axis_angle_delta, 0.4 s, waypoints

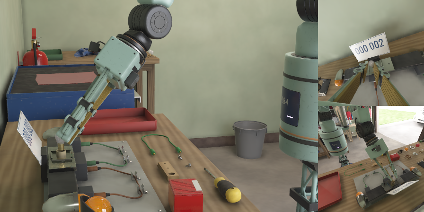R 886 346 118, 63 25 -74, -19 -87 -45, 23. Camera 909 1420 434, -21 -95 -23, -98 22 0

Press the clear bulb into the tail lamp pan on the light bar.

position: 0.0 0.0 -1.4; rotation: 0.04 0.99 0.11 0.3; gripper: 0.0
